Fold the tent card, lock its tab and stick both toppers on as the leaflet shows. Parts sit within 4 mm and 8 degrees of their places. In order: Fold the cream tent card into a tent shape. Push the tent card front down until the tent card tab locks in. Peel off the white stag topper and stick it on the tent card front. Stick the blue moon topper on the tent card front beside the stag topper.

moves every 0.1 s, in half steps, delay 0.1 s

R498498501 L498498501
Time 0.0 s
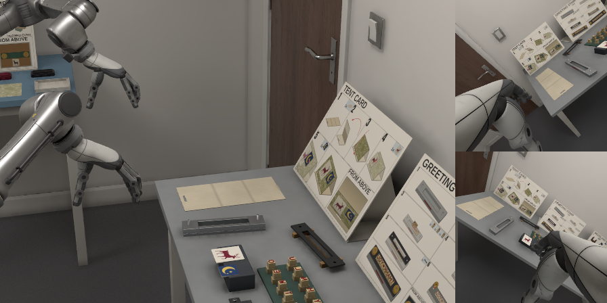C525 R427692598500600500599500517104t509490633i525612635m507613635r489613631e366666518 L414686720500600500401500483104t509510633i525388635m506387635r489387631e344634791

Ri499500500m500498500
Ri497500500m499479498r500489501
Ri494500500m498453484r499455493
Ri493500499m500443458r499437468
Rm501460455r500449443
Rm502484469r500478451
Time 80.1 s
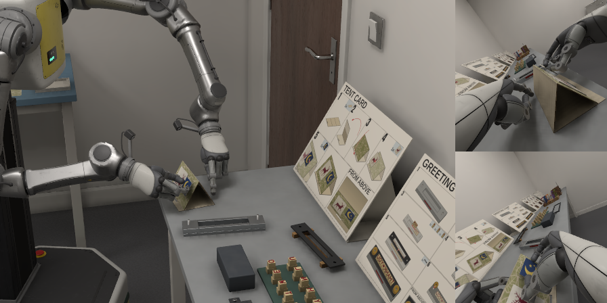C525 R464733689588538530532502405017t516528622i517576624m507547574r489544566e326731699 L482745713500597478467521592000t527415603i534386632m505456570r489459563e447637797

hold
hold
R473478494e479490479
R450458485e460478461
R448444473500500504500
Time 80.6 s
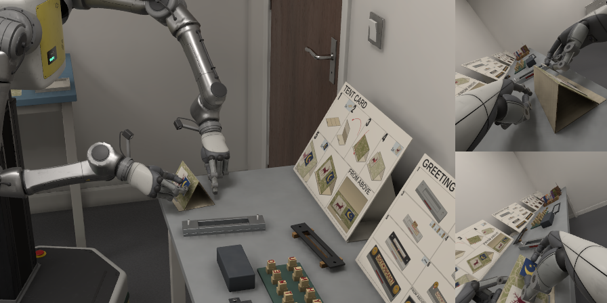C525 R462732689588538530532502405017t516528622i517576624m507547575r489544567e324730697 L482745713500598478467521592000t527415603i531381631m505456570r489459563e447637796

R468440464498500510500
R512436453493502519500
R549438443490504526500
R572440437489504534500e628452379
R574446431490504535500e634438387
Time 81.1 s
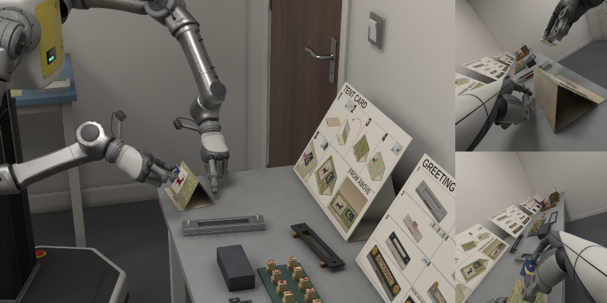C525 R459718678583549528531502405017t516528622i517576624m507547575r489544567e328722677 L482744713500598478467521592000t527415603i531381631m505456570r489459563e447637796

R569454425488504536500e625432407
R564462418487504534500e611430424
R558474410487504534500e597428437
R553486404487504534500e584430449
R547498400489504534500e574434460
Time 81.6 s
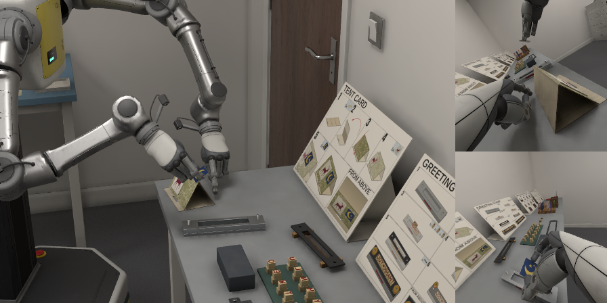C525 R477709657564574520527502404017t516528622i517576624m507547575r489544567e357705654 L482745713500598478467521592000t527415603i531381631m505456570r489459563e447637797

R541506401489504534500e567440470
R538512400489504534500e569442478
R539512397488504532500e573446487
R540514399488504532500e577448496
R541516401488504532500e586450505
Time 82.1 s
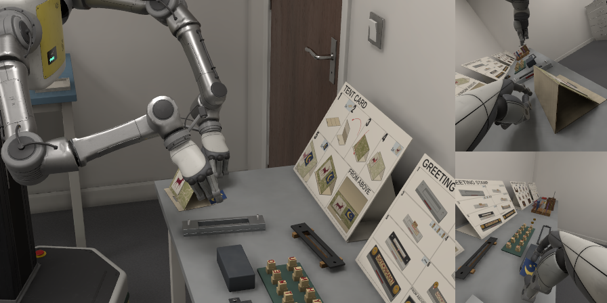C525 R487712630539591511524501403017t516528622i517576624m507547575r489544567e375689646 L482744713500598478467521592000t527415603i531381631m505456570r489459563e447636797

R541518401486504533500e594450515
R538526408487504530500e597456526
R525540434490504522500t502505499
R514556463493502510500t502505499
R504566485495500502500t502505499
